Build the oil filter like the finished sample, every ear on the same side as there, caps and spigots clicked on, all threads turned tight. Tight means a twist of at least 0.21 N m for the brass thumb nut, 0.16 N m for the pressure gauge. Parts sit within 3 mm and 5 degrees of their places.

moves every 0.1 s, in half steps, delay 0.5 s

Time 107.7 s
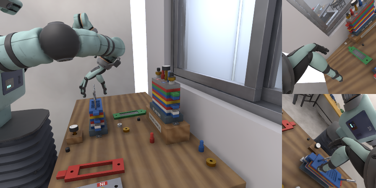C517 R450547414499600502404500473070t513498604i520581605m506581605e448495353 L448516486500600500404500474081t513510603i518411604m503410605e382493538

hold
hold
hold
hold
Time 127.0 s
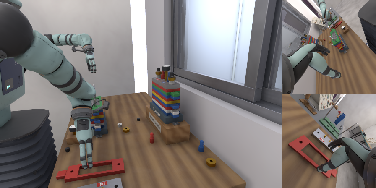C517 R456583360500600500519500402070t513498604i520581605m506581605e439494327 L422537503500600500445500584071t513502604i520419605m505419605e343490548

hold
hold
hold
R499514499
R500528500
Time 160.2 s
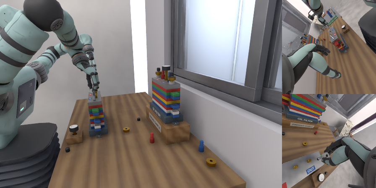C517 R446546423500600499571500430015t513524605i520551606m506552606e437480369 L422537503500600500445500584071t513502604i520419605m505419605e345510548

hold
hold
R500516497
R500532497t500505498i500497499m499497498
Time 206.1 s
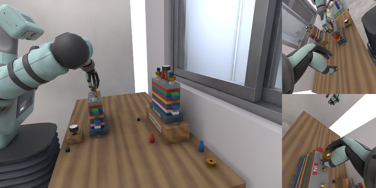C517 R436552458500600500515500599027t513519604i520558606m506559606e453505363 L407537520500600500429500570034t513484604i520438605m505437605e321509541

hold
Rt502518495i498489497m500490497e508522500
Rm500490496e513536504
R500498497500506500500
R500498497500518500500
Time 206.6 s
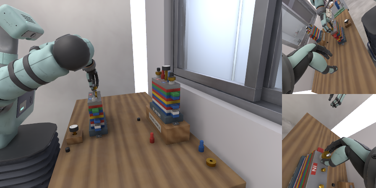C517 R436553458500600500512500599022t513521604i521555606m505557605e453506363 L407537520500600500429500570034t513484604i520438605m505437605e321509541

R497498497500532500500
R497498497500544500500
R499498496500566500500
R499498496500590500500
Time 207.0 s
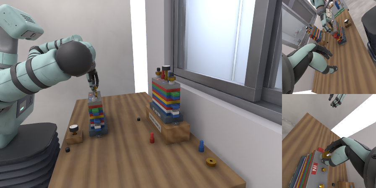C517 R436553458500600500514500599021t513521604i521555606m505556605e455510363 L407537520500600500429500570034t513484604i520438605m505437605e321508541

R497498497500606500500
R497498497500612500500
R499498496501614499500
R499498496500614497500
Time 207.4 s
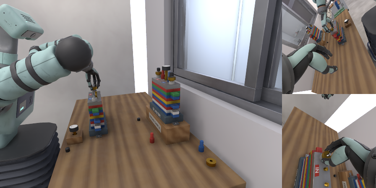C517 R436553458500600500547501588021t513522604i521555606m505557605e453504367 L407537520500600500429500570034t513484604i520438605m505437605e321508541

R497498497499612499500
R497498497500612500500e459500581
R499496496500612500500
R497498497500612500500
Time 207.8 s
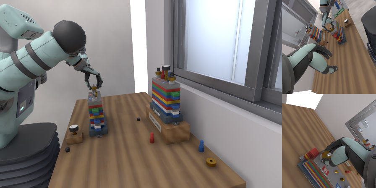C517 R437553458499600501597501526021t513521604i521555606m505556605e444493384 L407537520500600500429500570034t513484604i520438605m505437605e321508541

R497498497499610499500
R497498497499610499500
R497498497500598500500
R497496497501574499500e516538513
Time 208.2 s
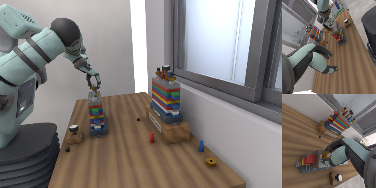C517 R437553458499600500583501445021t513521604i521554606m505556605e435491400 L407537519500600500429500570034t513484604i520438605m505437605e322509541

R496498499501544499500t500509498i499494499m500495499
R496498499500514500500t499500500i500499500m500499500
R496496499500492500500t500499500i500501500m500501500
R499498499500478500500t500499500i500501500m500502500e489486500
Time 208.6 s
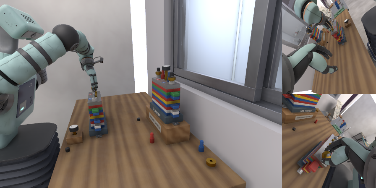C517 R437553457500600500518500402021t513521604i521555606m505556605e431495409 L407537519500600500429500570034t513484604i520438605m505437605e322509541

R499498499500456500500t500498500i499502500
R499498499500424500500t500497500m500502500e486468489
R499496496500402500500t500493500i499509499m500507500
R499496496500398500500t500495500m500506500
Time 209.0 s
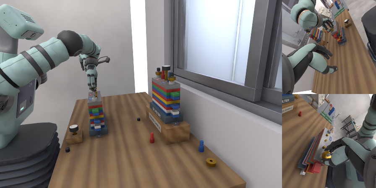C517 R436553457500600500501500400024t513520605i521556606m505558606e433498410 L407537519500600500429500570034t513484604i520438605m505437605e321508541

R497496497500398500500i500505499m500503500
R497496497500398500500e530492448
R499498499500398500500
R500498497500398500500
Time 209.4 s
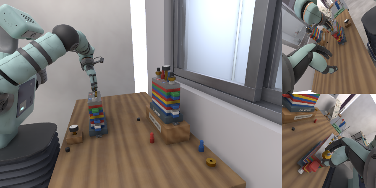C517 R437553458500600500550500413031t513517605i520560606m505561606e431492407 L407537520500600500429500570034t513484604i520438605m505437605e321508541

R499496496500398500500
R497496497501398501500
R497498497501400501500
R500498497500400500500
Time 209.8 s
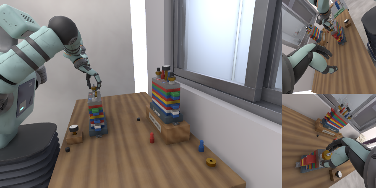C517 R436553458500600500597500474038t513514605i520565605m505565606e436489395 L407537519500600500429500570034t513484604i520438605m505437605e322509541

R500498497499398501500
R500498497500398503500e537566435
R501498499501416501500t500506500i500495500m500494500
R501496499501446501500
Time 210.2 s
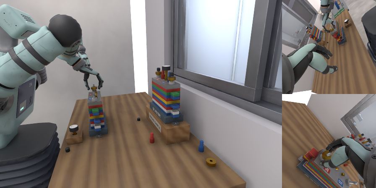C517 R436553458500600500587500550038t513514605i520565605m505564606e445492378 L407537519500600500429500570034t513484604i520438605m505437605e322509541

R499496499501470501500t500506500i500495500m500494500
R499498499501486501500t500505500i500495500m500494500
R499498499500494500500t499504500i500495500m500494499
Rt499499500i500495500m500499499
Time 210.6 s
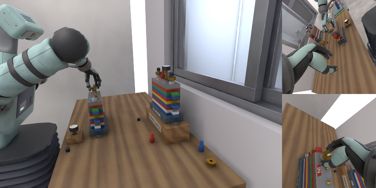C517 R436553457501600500531500595036t513515605i520564605m505563606e452504365 L407537519500600500429500570034t513484604i520438605m505437605e321509541

Rt500501499i500499500m500498499
Rt500509498i499498499m500495498
Rt501516496i499495498m500491497
hold
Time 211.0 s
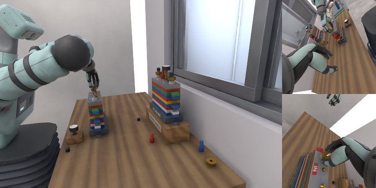C517 R436553458500600500516500599024t513520605i520557605m505557606e453506363 L407537520500600500429500570034t513484604i520438605m505437605e321509541

Ri499494499
Re508522500
R497498497500498500500e511534506
R497498497500504500500t501515496e508526506
R497498497500516500500t501514496e504512507
R497498497500528500500
R499496499500542500500t502514496i499494498
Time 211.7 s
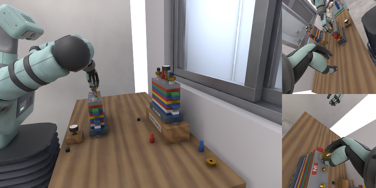C517 R436553458500600500516500599022t513521604i520556605m506556605e454508363 L407537519500600500429500570034t513484604i520438605m505437605e321509541

R499498499500560500500t503516496i499493498m499491497
R497498497500582500500
R497498497500600500500
R499498499500606500500t503518495i499492498m500490497
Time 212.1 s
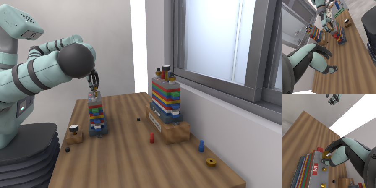C517 R436553458500600500524500597022t512521604i520556605m506556605e455510365 L407537519500600500429500570034t513484604i520438605m505437605e321509541

R499496499500608500500m500489496
R499496499500608500500t503519494m500490496
R499498499499608499500i499491497e458484585
R497498497499608499500
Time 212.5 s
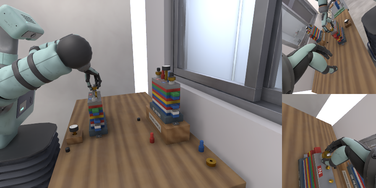C517 R436553458499600500569500572022t512522604i520556605m505556605e450500374 L407537519500600500429500570034t513484604i520438605m505437605e321509541

R497498497500608500500
R500496497500608500500
R500496497500608500500
R499498499500606500500
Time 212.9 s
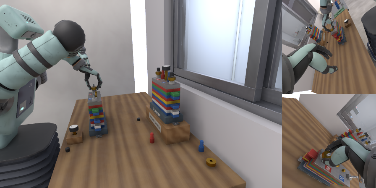C517 R437553458499600500600501500021t512522604i520556605m505556605e441493392 L407537519500600500429500570034t513484604i520438605m505437605e322509541

R497498497500598500500
R497496497500578500500
R499496499500550500500t502511497i499495499m500494498
Rt500502500i500499500m500499500
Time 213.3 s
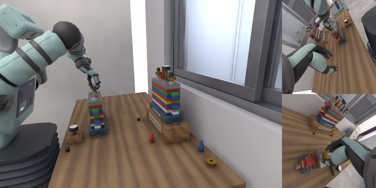C517 R437553458500600500568500426021t512522604i521556605m505556605e433493405 L407537520500600500429500570034t513484604i520438605m505437605e322509541

R499496496501496499500t500499500i500501500m500501500
R499498496501480499500t500499500i500501500m500501500
R499498499500462500500t500499500i500502500m500502500e489482497
R499496499500430500500t500498500i500502500m500503500
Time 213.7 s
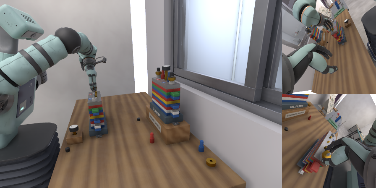C517 R436553458500600499508499400021t513522604i521556605m505556605e432497410 L407537520500600500429500570034t513484604i520438605m505437605e322509541

R497496497500406500500t500493500i500507500m500507500
R497498497500398500500t500494500i499506500m500506499
R499498496500396500500t500496500i499504500
R500496497500396500500m500501500
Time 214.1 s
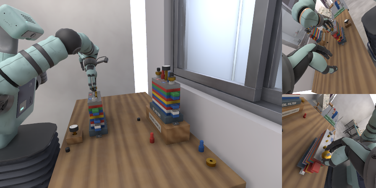C517 R436553458500600500514500401025t513520604i521558605m505558606e432495409 L407537520500600500429500570034t513484604i520438605m505437605e321508541

R500496497500398500500
R497496497500398500500e542510432
R497498497500398500500
R500498497500398500500
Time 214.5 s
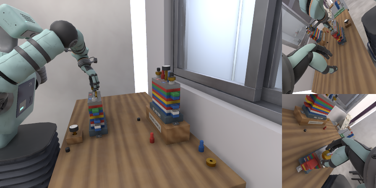C517 R436553458500600500575500433037t512514605i520564605m505564605e433489402 L407537520500600500429500570034t513484604i520438605m505437605e322508541

R499496499501398501500
R497498497500398503500
R499498496499398501500
R500496497501398501500
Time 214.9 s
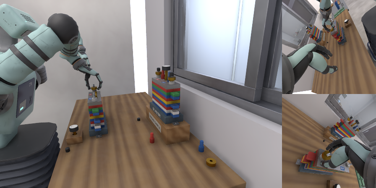C517 R436553458500600500600500507038t512514605i520565605m505565606e441490387 L407537519500600500429500570034t513484604i520438605m505437605e322509541

R501496499501410501500t500505500i500496500m500495500
R503498500501440501500i500495500
R500498500501466501500t500505500i500495500m500494500
R499498499501482501500t500505500i500495500m500494500
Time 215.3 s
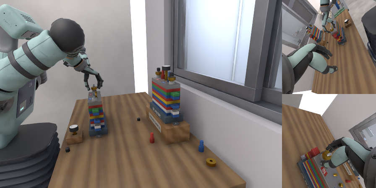C517 R436553457500600499566501576038t512514605i520565605m505565606e450498369 L407537519500600500429500570034t513484604i520438605m505437605e321509541

R500498497500492500500i500495500m500494500
Rt500499500i500495500m500494500
Ri500495500m500499499
R497498497t500508498i500498499m500496498
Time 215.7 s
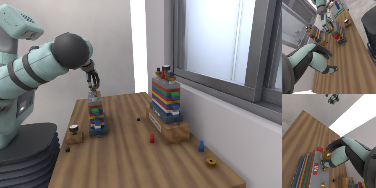C517 R436553458500600500514500599030t512518605i520561605m505561606e453506363 L407537519500600500429500570034t513484604i520438605m505437605e321509541

Rt501516496i499496498m500494497
Rt502516496e504512501
Ri499495499m500493498e508524503
Ri499494499e513538504
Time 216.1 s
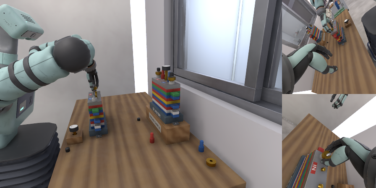C517 R437553458500600500508500600025t513518605i520556606m505556606e454507363 L407537519500600500429500570034t513484604i520438605m505437605e321509541

R499496499500506500500t502515496i499493498m500492497
R499496499500518500500t502516496m500491497
R497496497500532500500i499493498e493478507
R497496497500546500500t502517496
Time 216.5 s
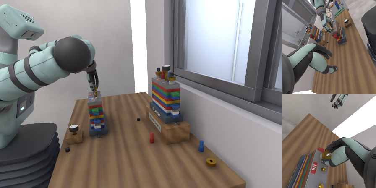C517 R436553457500600500508500600022t512521604i520556605m505556605e454509363 L407537519500600500429500570034t513484604i520438605m505437605e321509541

R497498497500568500500i499493498
R497498497500592500500t503519495i499492498m499490496
R499498499500606500500
R499498499500612500500
